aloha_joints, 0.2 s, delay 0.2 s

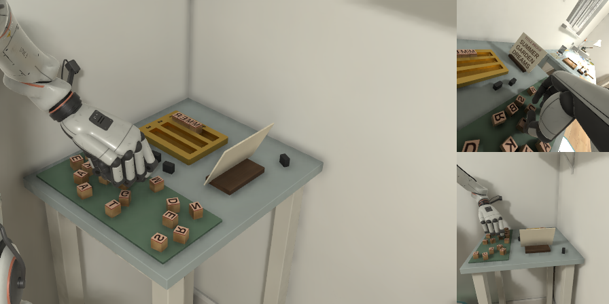R joints -33 9 123 -67 77 115, 506 101 25, 13 -3 -99, 25 -97 6, 9, tips 24 45 154, 25 88 157, 9 62 105, -14 57 94, -31 55 84. Torso joints 386. Camera -270 -539 769, 74 38 -55, 49 -87 6
[-0.572, 0.161, 2.146, -1.172, 1.337, 2.011, 0.07, 0.024, 0.045, 0.154, 0.025, 0.088, 0.157, 0.009, 0.062, 0.105, -0.014, 0.057, 0.094, -0.031, 0.055, 0.084, 0.386]

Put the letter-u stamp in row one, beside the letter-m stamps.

[-0.573, 0.161, 2.148, -1.174, 1.337, 2.013, 0.01, 0.024, 0.049, 0.154, 0.026, 0.081, 0.157, 0.009, 0.062, 0.105, -0.014, 0.057, 0.094, -0.030, 0.055, 0.084, 0.386]
